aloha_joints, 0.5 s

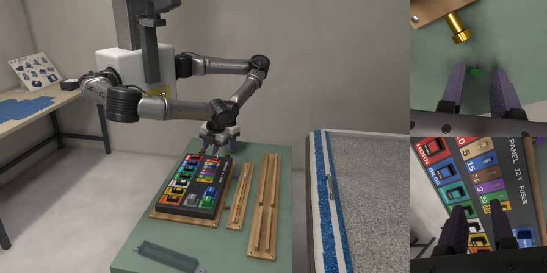R joints 98 18 -107 95 -65 76 -39, 463 -15 149, -31 7 -95, 90 33 -27, 30. L joints 88 51 -116 131 -110 70 -8, 360 209 43, 0 0 -100, -100 4 0, 33. Torso joints 359. Base. Camera 1185 -757 705, -64 63 -44, 71 70 -2
[1.536, 0.891, -2.024, 2.285, -1.917, 1.228, -0.148, 0.35, 1.703, 0.313, -1.874, 1.651, -1.128, 1.331, -0.678, 0.32, 0.359, 0.000, 0.000, 0.000]

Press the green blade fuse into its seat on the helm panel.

[1.534, 0.890, -2.024, 2.285, -1.918, 1.227, -0.147, 0.35, 1.637, 0.153, -1.742, 1.409, -0.623, 1.549, -0.385, 0.32, 0.360, 0.000, 0.000, 0.000]
